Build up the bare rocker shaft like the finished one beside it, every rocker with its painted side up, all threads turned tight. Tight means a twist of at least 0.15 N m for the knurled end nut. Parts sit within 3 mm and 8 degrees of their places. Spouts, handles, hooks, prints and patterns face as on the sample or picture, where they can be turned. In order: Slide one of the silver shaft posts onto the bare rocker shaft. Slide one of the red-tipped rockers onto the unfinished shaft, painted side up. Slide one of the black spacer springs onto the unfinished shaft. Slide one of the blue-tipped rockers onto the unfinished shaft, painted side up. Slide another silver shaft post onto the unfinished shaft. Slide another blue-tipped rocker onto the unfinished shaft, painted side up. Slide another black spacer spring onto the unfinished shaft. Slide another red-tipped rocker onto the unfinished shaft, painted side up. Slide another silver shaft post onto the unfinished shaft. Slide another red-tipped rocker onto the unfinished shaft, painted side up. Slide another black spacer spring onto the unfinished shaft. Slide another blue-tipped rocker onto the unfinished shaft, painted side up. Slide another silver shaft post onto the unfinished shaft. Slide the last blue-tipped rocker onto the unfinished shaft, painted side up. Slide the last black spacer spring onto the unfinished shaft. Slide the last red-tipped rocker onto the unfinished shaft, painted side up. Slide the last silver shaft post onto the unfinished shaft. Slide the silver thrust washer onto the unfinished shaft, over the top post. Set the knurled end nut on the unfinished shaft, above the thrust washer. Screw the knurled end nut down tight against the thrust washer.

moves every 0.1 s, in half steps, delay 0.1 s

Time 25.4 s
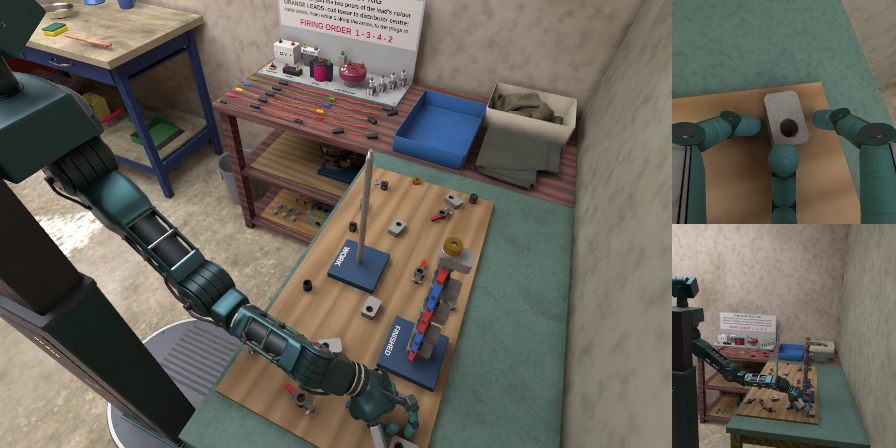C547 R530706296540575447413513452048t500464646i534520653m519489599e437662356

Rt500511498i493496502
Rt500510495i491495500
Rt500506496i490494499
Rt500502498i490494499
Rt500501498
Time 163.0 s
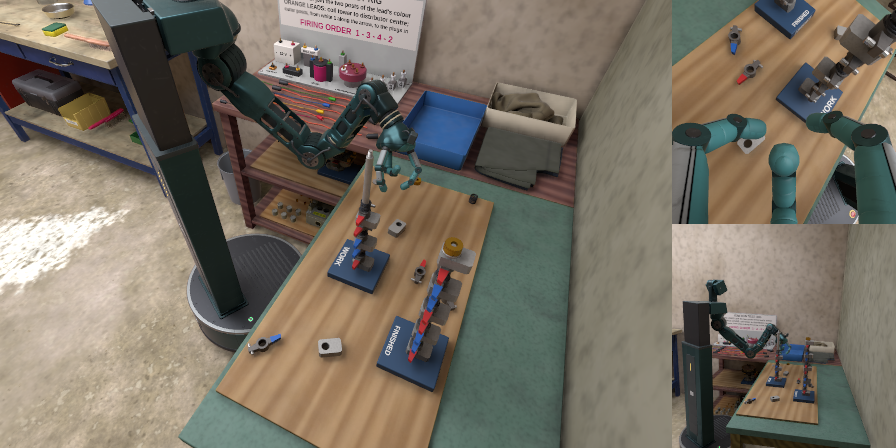C547 R541665438497579438403512520040t500471645i530517652m519489599e486672487

R566562559508470494500
R566560559510470493500
R565562561511468495500
R564562560509468495500
R566560559509468495500
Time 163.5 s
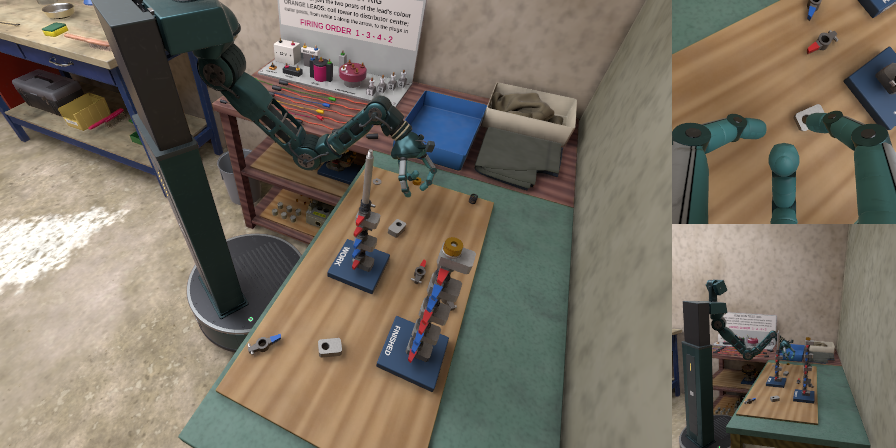C547 R559682454517583447401516493040t500471645i530517652m519489599e482678493

R564554555510468497500
R558550552510470497500
R544536538507478496500
R528524524505486497500
R513510512
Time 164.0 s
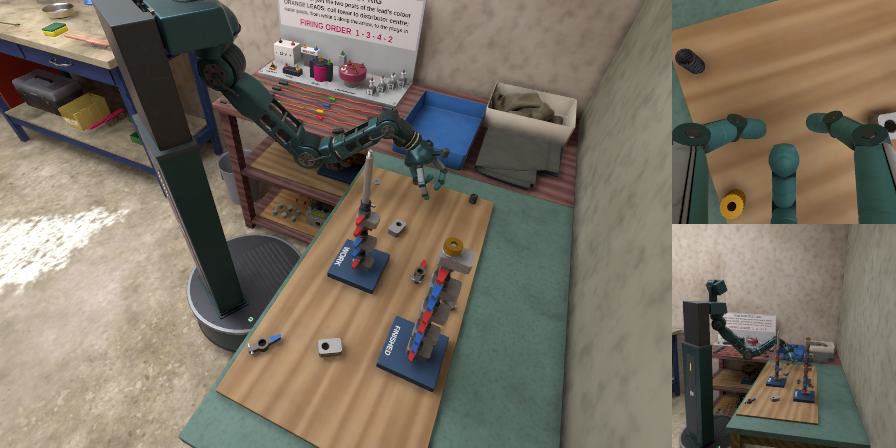C547 R574695467530586459406519471040t500471645i530517652m519489599e482679495

R504502503
hold
hold
B500500499
B500500491
B500500476
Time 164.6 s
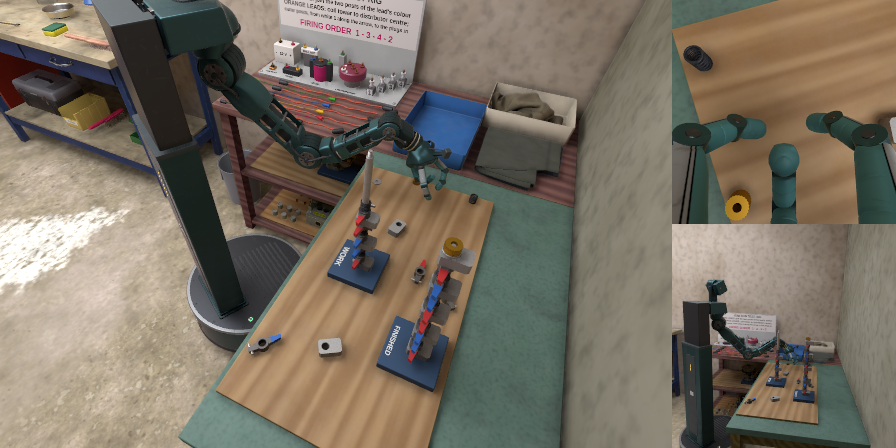C547 R575696468531586460407520470040t500471645i530517652m519489599e482678495

R499500498 B500500458
R500500496 B500500445
B500500436
R499500498 B500500433
B500500434
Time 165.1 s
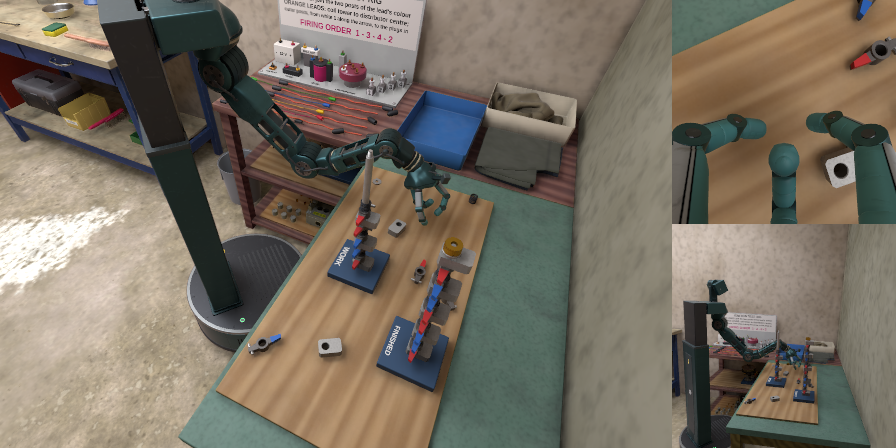C547 R568696437524586455403520487040t500471645i530517652m519489599e481678483

B500500440
B500500451
B500500466
B500500484
R503498505 B506500497
